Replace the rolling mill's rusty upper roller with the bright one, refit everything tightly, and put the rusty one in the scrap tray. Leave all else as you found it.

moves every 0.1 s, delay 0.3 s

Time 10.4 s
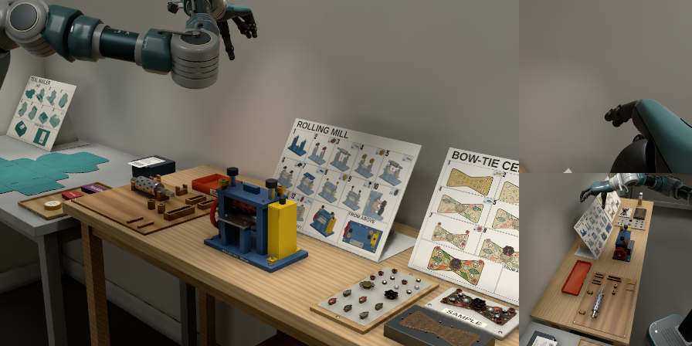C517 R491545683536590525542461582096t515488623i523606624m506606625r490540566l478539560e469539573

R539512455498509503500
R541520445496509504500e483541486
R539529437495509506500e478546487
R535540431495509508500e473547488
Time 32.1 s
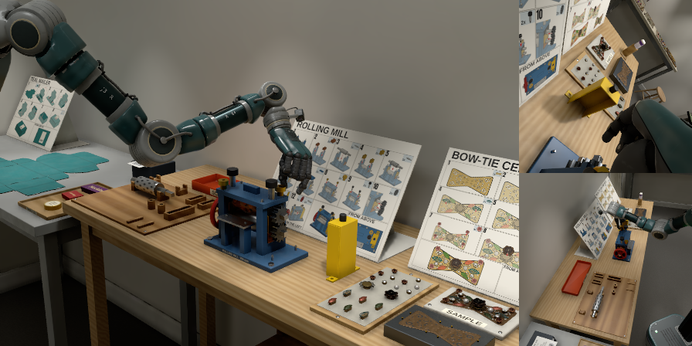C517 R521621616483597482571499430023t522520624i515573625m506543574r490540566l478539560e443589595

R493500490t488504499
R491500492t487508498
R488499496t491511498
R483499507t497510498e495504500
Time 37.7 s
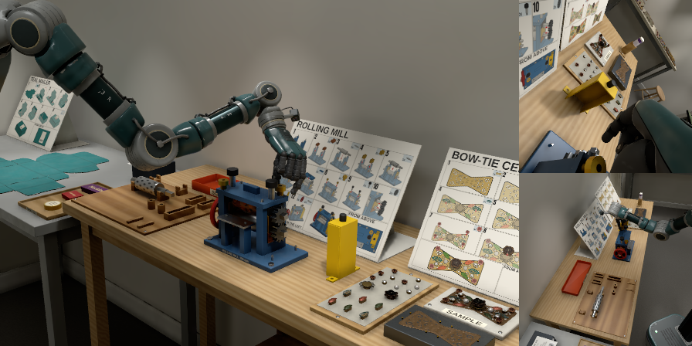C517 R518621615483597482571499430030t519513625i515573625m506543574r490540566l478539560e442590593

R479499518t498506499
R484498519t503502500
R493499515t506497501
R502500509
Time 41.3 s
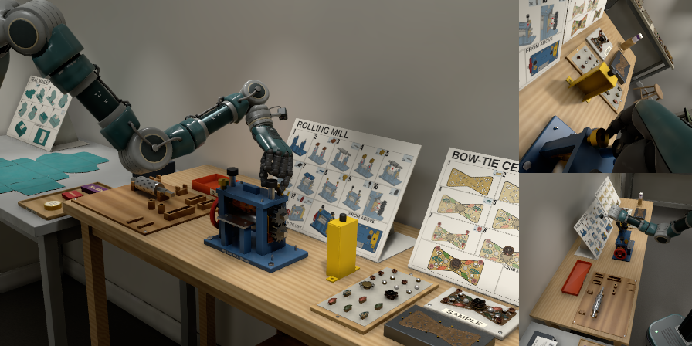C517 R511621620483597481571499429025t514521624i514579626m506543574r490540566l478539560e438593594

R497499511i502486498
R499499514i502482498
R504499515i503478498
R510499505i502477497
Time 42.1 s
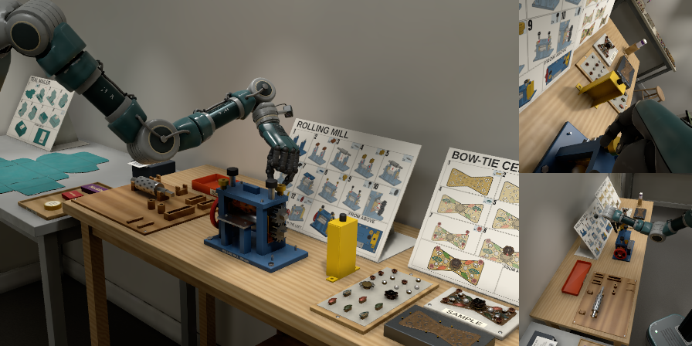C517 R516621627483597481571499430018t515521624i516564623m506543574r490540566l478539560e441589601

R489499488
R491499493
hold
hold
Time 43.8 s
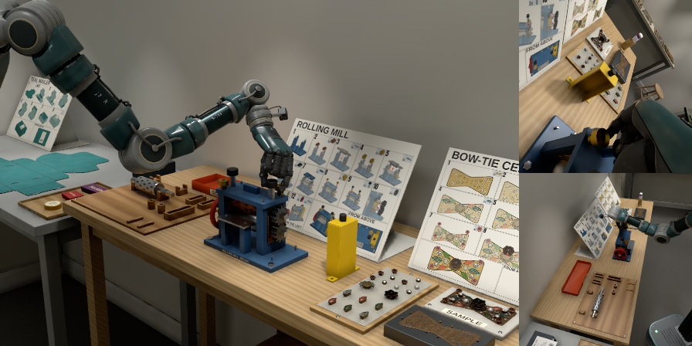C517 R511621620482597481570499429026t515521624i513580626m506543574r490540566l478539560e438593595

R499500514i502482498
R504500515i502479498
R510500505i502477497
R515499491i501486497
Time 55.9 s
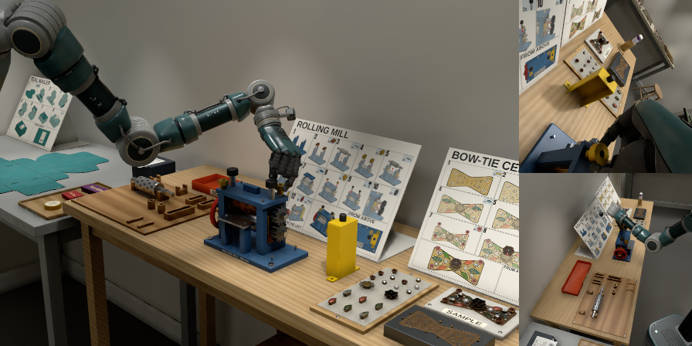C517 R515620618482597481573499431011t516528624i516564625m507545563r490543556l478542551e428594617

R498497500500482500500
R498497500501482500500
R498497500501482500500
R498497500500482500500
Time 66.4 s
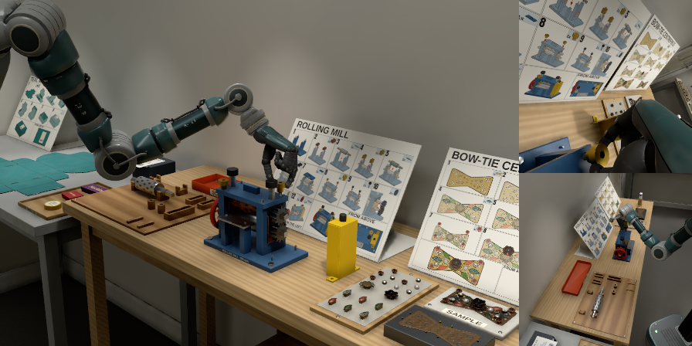C517 R516619618498597474600500492011t515528624i516563625m507545563r490543556l478542551e416601614

R497487460
R492501450500499500500
R488516448500497500500
R487526453500494500500
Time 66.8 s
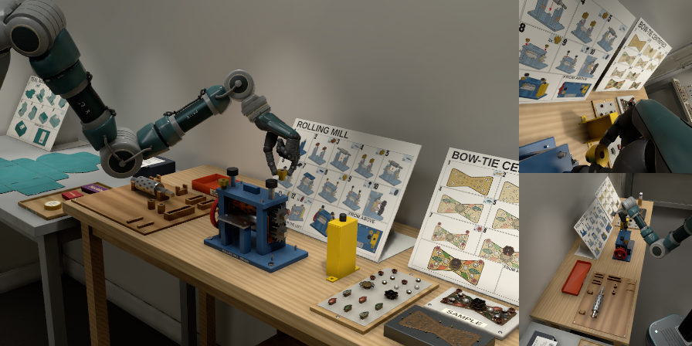C517 R517609612498597474600500492011t516528624i515563625m507545563r490543556l478542551e420599614

R487536462500491501500
R488543470500489500500
R488548474499488500500
R488549477499487500500
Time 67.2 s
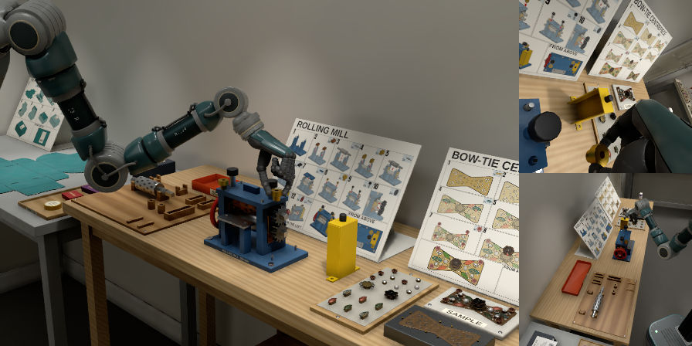C517 R512617591499597474600500498011t516528624i515563625m507545563r490543556l478542551e415604603

R489547480500488500500
R491545483500491500500
R494539490500495500500
R497531497500498499500t500519494
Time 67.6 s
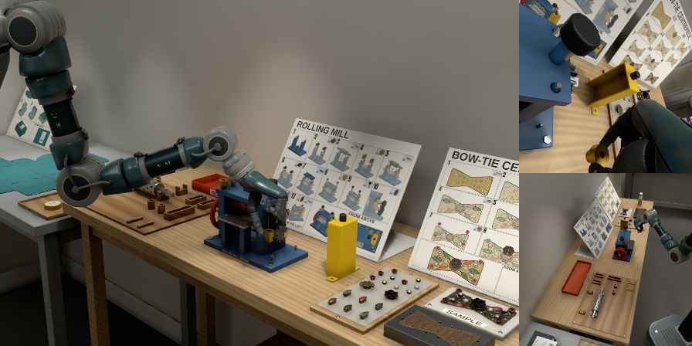C517 R508638581503596474599501517011t516528624i515563625m507545563r490543556l478542551e404609590

R498523500
R498516501
R499507500
hold
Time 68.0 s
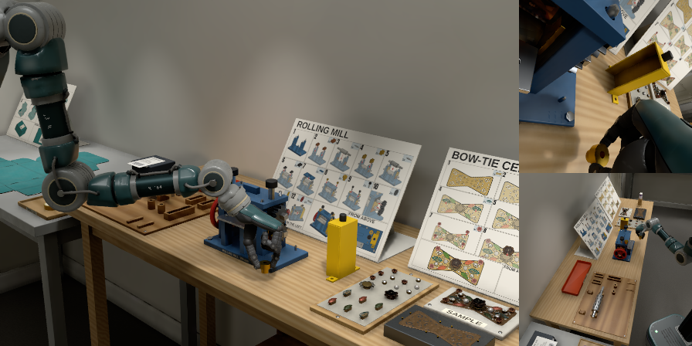C517 R506654577505596474597501523011t516528624i515563625m507545563r490543556l478542551e398610584

hold
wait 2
R499499501
R500499501
R500499501
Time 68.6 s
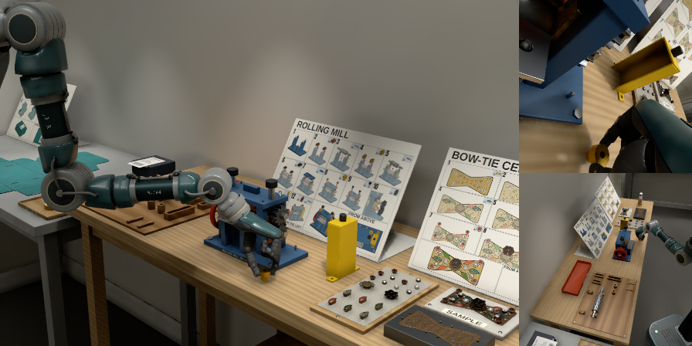C517 R506657577506596474597501523010t516528624i515563625m507545563r490543556l478542551e398610584

hold
hold
Rt499519494
R499501500
R499502500
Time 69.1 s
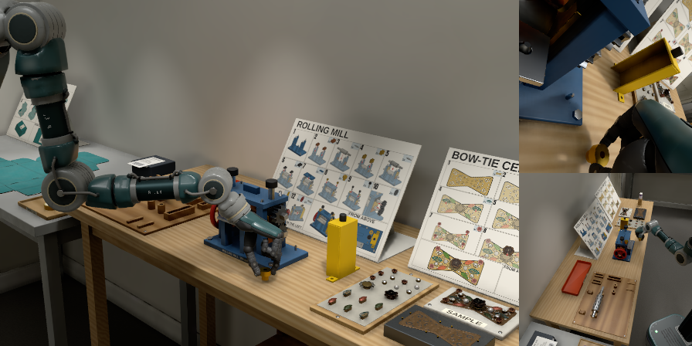C517 R506657577506596474597501523010t516528624i515563625m507545563r490543556l478542551e398610584

R499503500
R499504500
R499504500
R499503500
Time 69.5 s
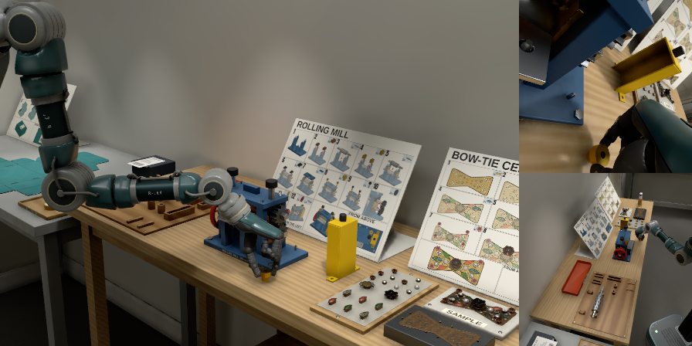C517 R506657577506596474597501523010t514528624i515563626m507545563r490543556l478542551e398610584

R499499500
hold
hold
hold
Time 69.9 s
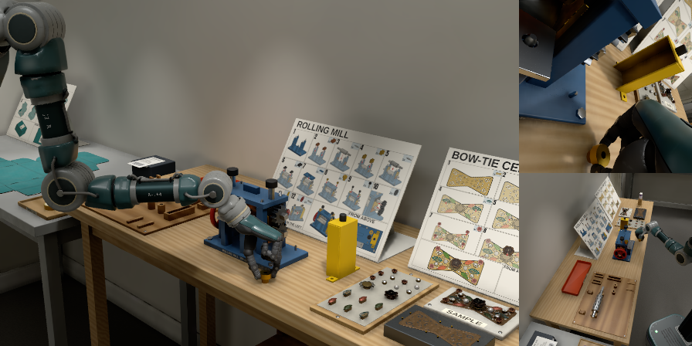C517 R506659577506596474597500523010t514528624i515563626m507545563r490543556l478542551e398610584

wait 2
Rt501512497i502486496
Rt500503499i500497499
Rt500499500i500501500
Rt500499500i500501500
Rt500498500i500501500
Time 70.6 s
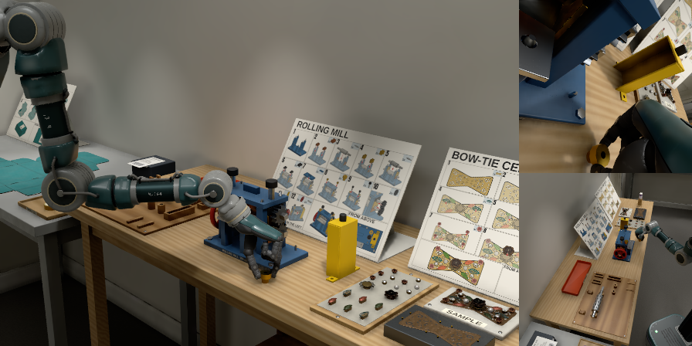C517 R506658577506596474597501523011t514528624i515563626m507545563r490543556l478542551e398610584

Rt500498500i500502500
Rt500494500i500508500m500500502r500499502l500499501
Rt501494500m500497504r501497503l501497503
Rt501496500m500500506r500499505l500499504
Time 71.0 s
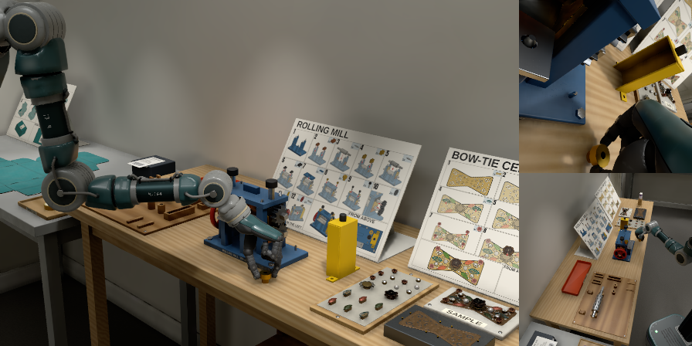C517 R506658577506596474597501523014t514526624i515565626m507545563r490543556l478542551e398610584

Rt501499500m499500506r500499504l501499503
R499497500m499500506l501499506
R499489500m500500505r500500502
R499482500m500500502r500500502
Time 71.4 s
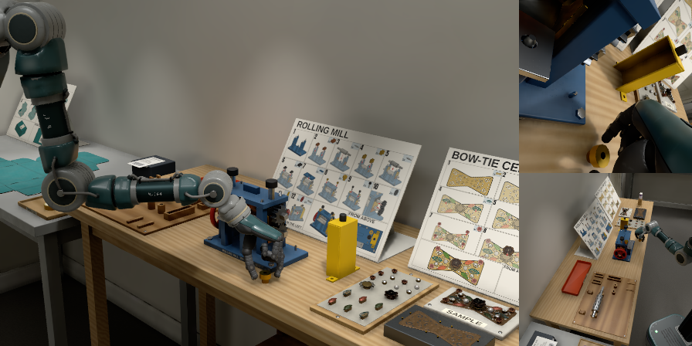C517 R506658577506596474597501523023t515520624i515573626m507543567r490541559l478540553e398610584

R498478500m500500502r500500502
R498481500r500500502
R499489500r500500502
Rr500500502
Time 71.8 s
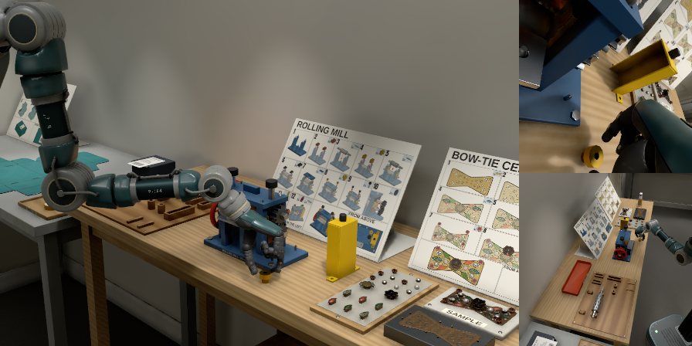C517 R506654577506596474597500523023t515520624i515574626m506543573r490541563l479539559e398610584

hold
hold
hold
hold
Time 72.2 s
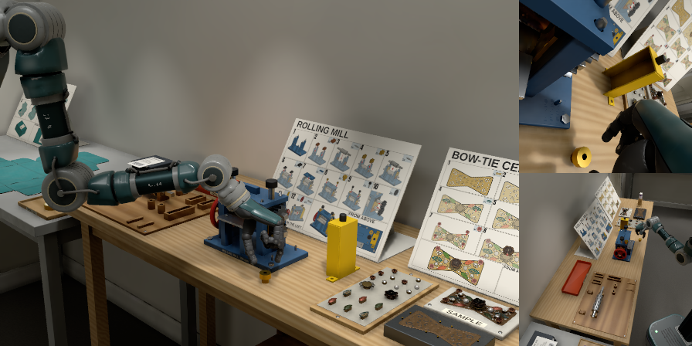C517 R506649577506596474597501523023t515520624i515574626m506543574r490541566l479539559e398610583

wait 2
R498489500501501500500
R498477500502504500500
R500462500503507499500
R500453499504508499500
R499447499504509498500
R498445501505510498500
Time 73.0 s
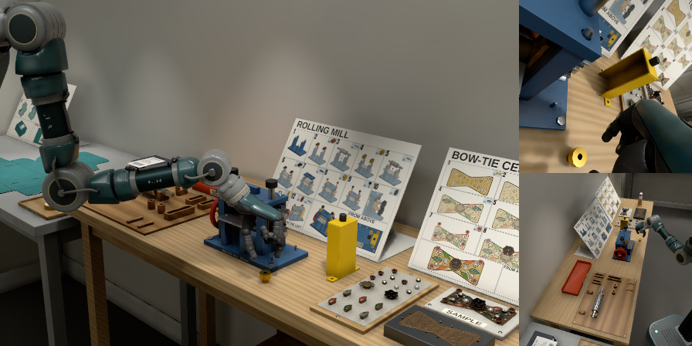C517 R506645577505597475598500521023t515520624i515574626m506543574r490541566l479539559e399610584

R495447506506512499500
R491453514507514499500e518494527
R485467525507516498500
R480480533507517498500
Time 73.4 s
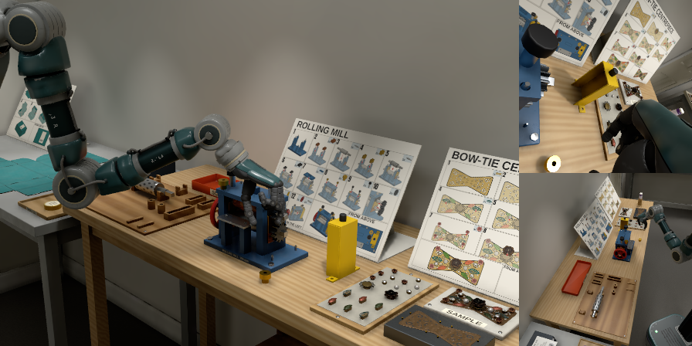C517 R506624577505598481600497508023t515520624i515574626m506543574r490541566l479539559e404609588

R477491538508518498500
R476497541508518498500
R475500542508517498500
R475500541508517498500e471493534
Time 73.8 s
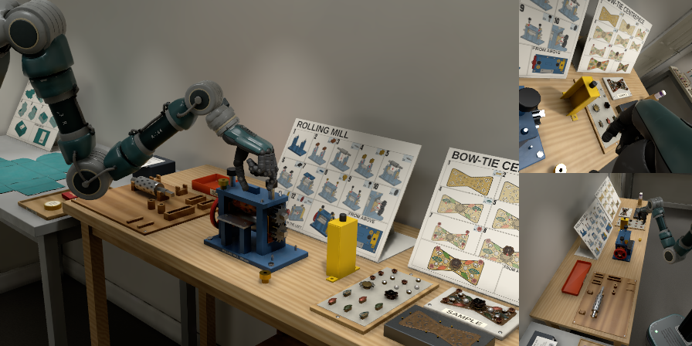C517 R501609587504599490599494484023t515520624i515574626m506543574r490541566l479539559e406607601

R475500541508517498500e474496518
R475499541508517497500e479501502
R476499540508517497500e485504493
R477500537508516498500e491504491
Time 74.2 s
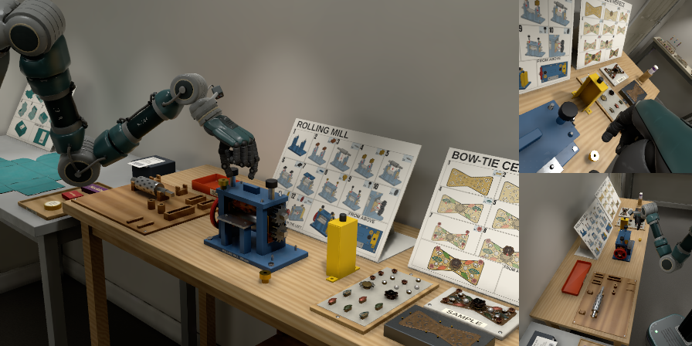C517 R490608606507600501591495458023t515520624i515574626m506543574r490541566l479539559e394605618

R481504529506513499500e495503492
R487507520505510499500e497502493
R493505510e499501496
Re501500499
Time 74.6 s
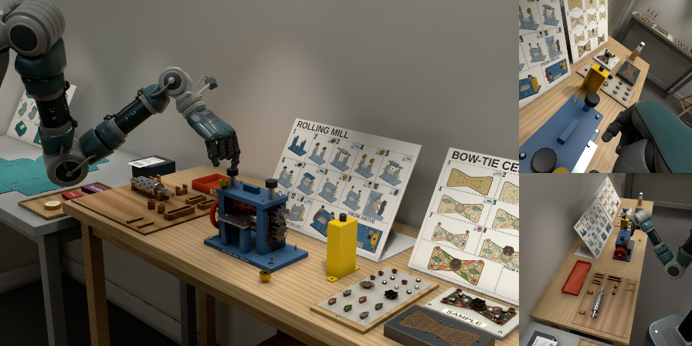C517 R481608623512599510578497437023t515520624i515574626m506543574r490541566l479539559e386606617

hold
R499499499
hold
hold
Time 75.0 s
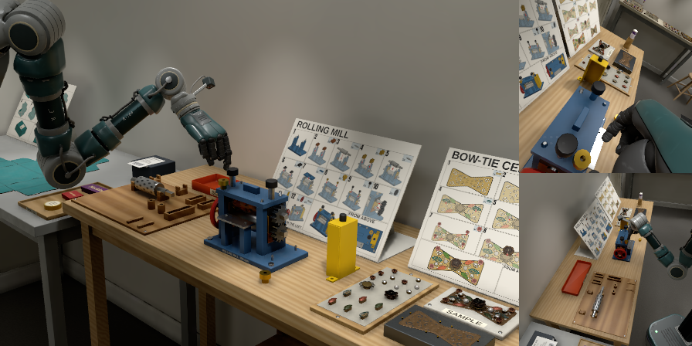C517 R477610629514598513572499430023t515520624i515574626m506543574r490541566l479539559e385606615

R500507500e504503491
R502514502501501500500e507506482
R503518503e508506478
R503519503e508505478
R502518503e508505479
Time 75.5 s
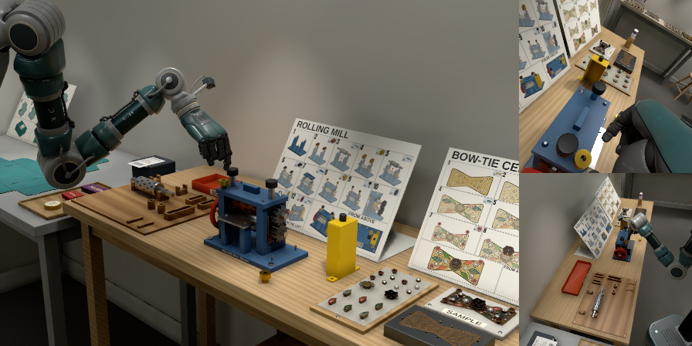C517 R477611629514598513572499430023t515520624i515574626m506543574r490541566l479539559e385607614

R501516503e509504481
R501509502e506502488
Re503501496
hold
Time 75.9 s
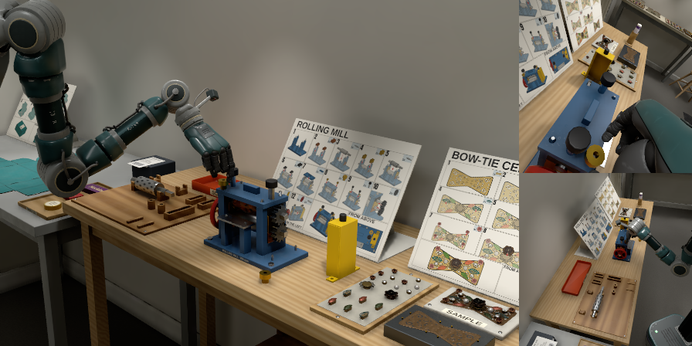C517 R479619631514598514571500430023t515520624i515574626m506543574r490541566l479539559e388609605

R498499499
hold
hold
R499499498
hold
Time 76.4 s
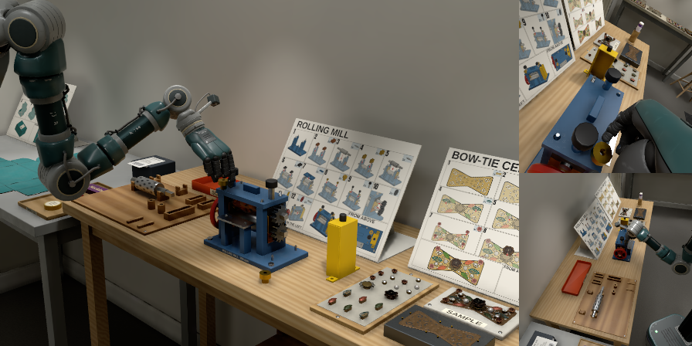C517 R479622632514598514571500430023t515520624i515574626m506543574r490541566l479539559e390610602

R499499498
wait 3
R509499500
R517499499
R514499494
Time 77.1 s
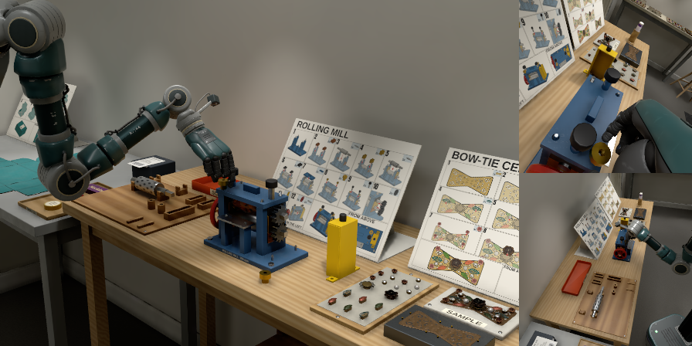C517 R479622631514598514571500430023t515520624i515574626m506543574r490541566l479539559e390610601

R504499490
R496499489t500503500
R493499491t499506500
R493499491t496508500
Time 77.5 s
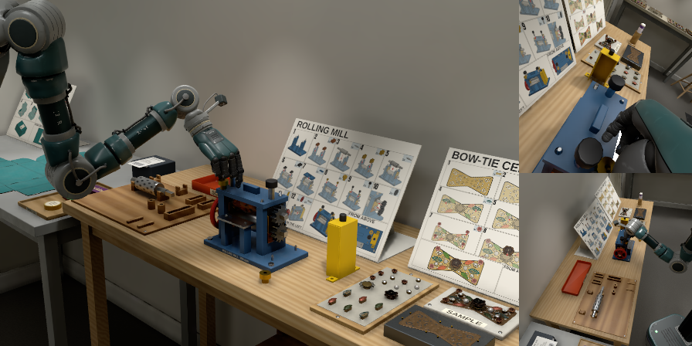C517 R485622631514598514571500430026t515517624i515574626m506543574r490541566l479539559e394609602

R495500490t495510499
R498500489t494512499
R500500487t492514498
R497499483t491516498
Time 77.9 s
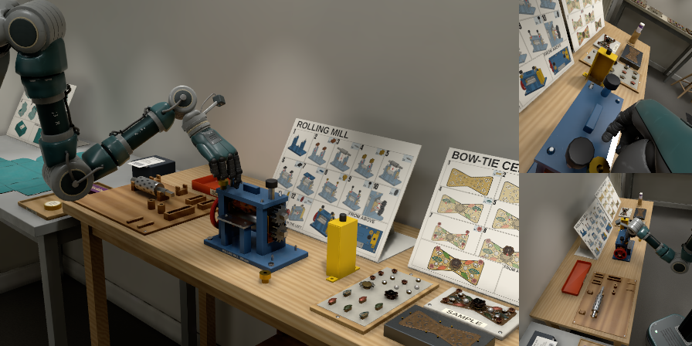C517 R483622629514598514571500430030t519513625i515574626m506543574r490541566l479539559e392610601

R492500481t492520497e493502486
R486500493t498520497e494502484
R480500509t502503500e496502487
R480499516t504494501e500501489
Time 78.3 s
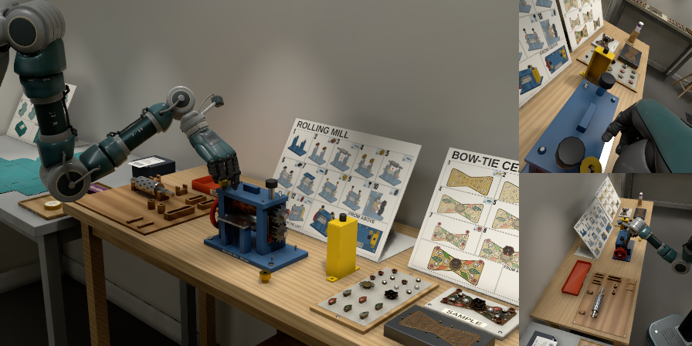C517 R482622625514598514571500430032t512512625i515574626m506543574r490541566l479539559e391610599

R483499515t504492502e504500490
R486499515t502494501e502500497
R488499515e499500505
R497499514
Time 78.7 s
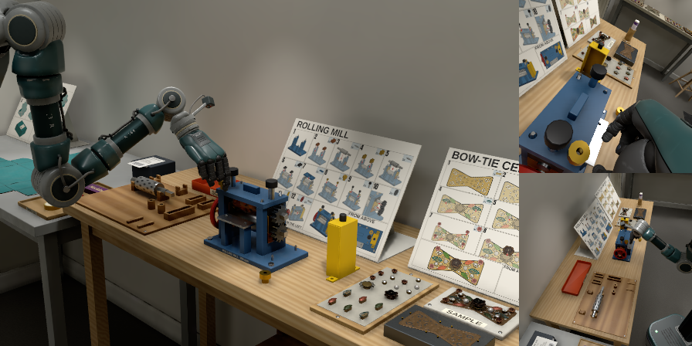C517 R476622626514598514571500430017t513526623i515574626m506543574r490541566l479539559e389611592

R507499512
R510500507
R509499504501499499500
R509500505i502498499
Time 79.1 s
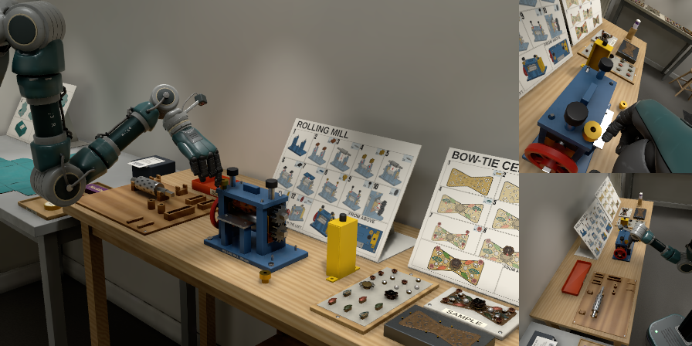C517 R472622632514598514571500430023t514521624i515574626m506543574r490541566l479539559e390610594

R507500507i502495499
R504500508i503493499
R502499509i503490499
R504499507i503488499
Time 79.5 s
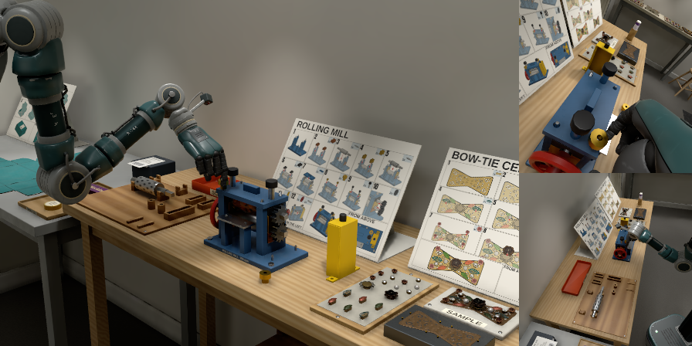C517 R475621633514598514570500429025t514521624i513579626m506543574r490541566l479539559e393610596

R508499503i502486499
R514500492i501487499
R518499482i500490499
R513499480i499500500
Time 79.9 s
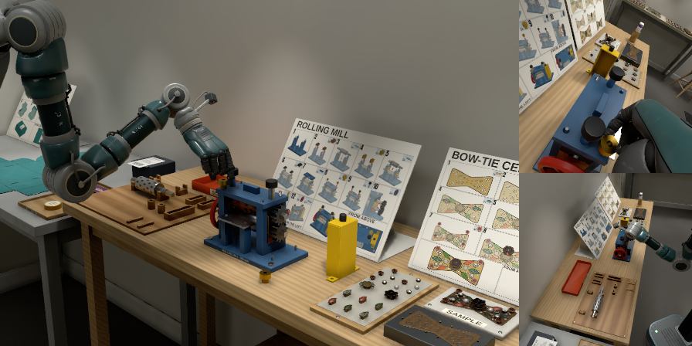C517 R478621636515598514571499429026t514520624i516579625m506543574r490541566l479539559e395610598

R504499483i499505501
R496499489i499506501
R493499492t497505499
R493500491t495507499i499502500
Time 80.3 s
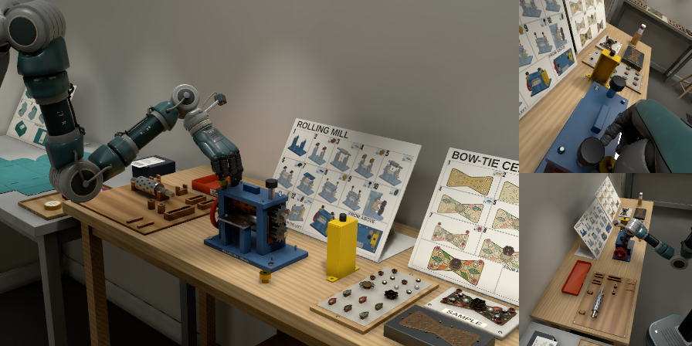C517 R485622631514598514571500430021t515519625i516567625m506543574r490541566l479539559e398609596

R495499489t494508499e500501491
R499499488t493510499
R502500488t493513498
R498500485t496516498
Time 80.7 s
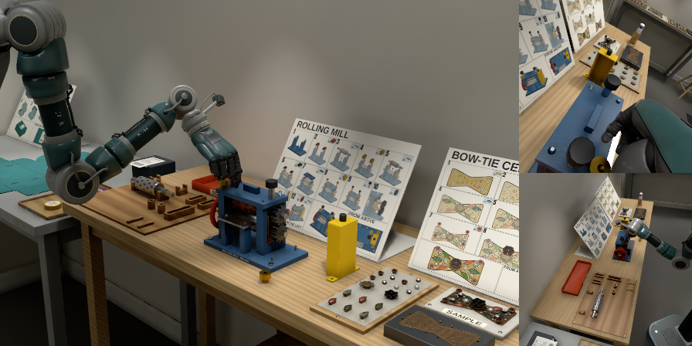C517 R483622629514598514571500430029t519514625i515572625m506543574r490541566l479539559e396610594

R493500485t500518498
R485499497t504513499
R479499510t503499501
R479499515t503493501
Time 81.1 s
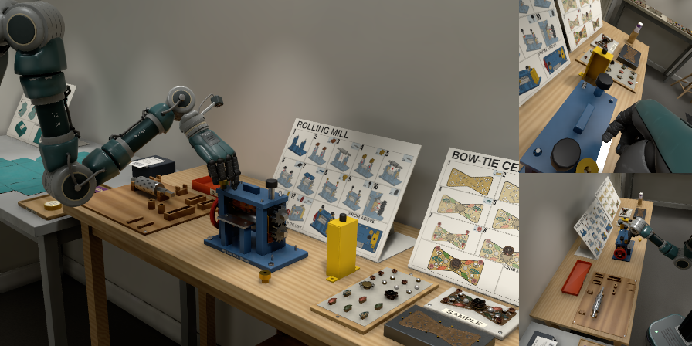C517 R482621624514598514571500430026t509517624i515573625m506543574r490541566l479539559e396610590

R483499515
R486499515
R489500515
R498500514
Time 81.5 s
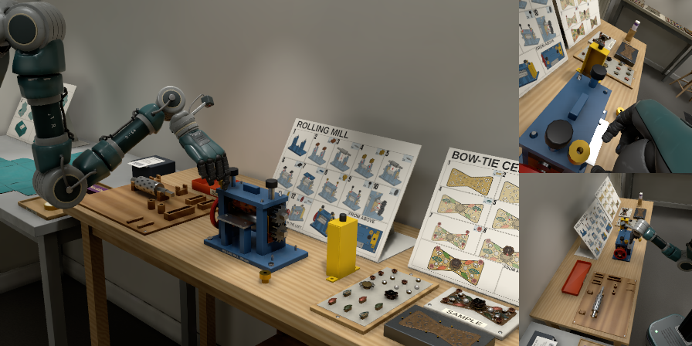C517 R476621626515598514571500430018t514525624i515573625m506543574r490541566l479539559e390611590

R507499512e513499509
R510499506
R509499504
R509500505i502498500
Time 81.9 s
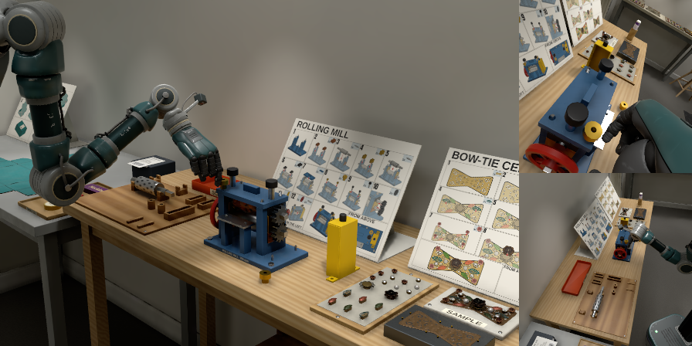C517 R472621632515598514571500430022t514521624i515573625m506543574r490541566l479539559e389610595

R508500507
R505500509i503493500
R502499509i503491499
R504499507i502489499
